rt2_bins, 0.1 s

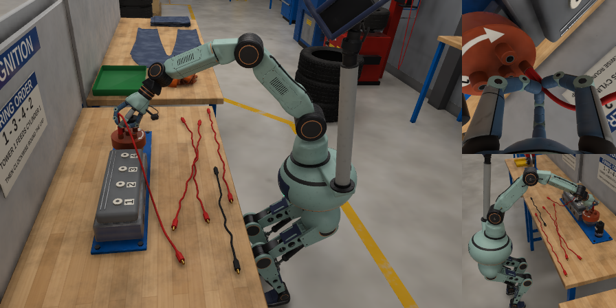R 698 -59 170, 64 29 -71, 64 30 70, 5, tips 0 -5 125, 11 7 133, -11 7 133. Base. Camera 514 1176 834, -17 -82 -54, -98 16 6

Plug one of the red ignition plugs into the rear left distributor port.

0 128 128 126 128 128 128 255 128 128 128 128 128 128 128 128 128 128 128 128
